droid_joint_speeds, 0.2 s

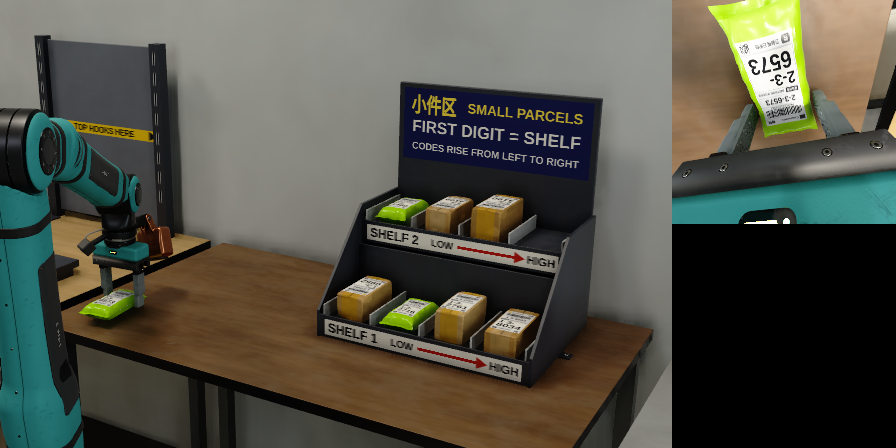R joints -37 -10 126 0 64 22, 421 274 29, 0 0 -100, -26 97 0, 68. Camera -677 -1233 734, 73 62 -29, 65 -76 0

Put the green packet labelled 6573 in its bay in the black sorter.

[0.14, -0.10, -0.19, 0.00, 0.29, 0.12, 0.48]
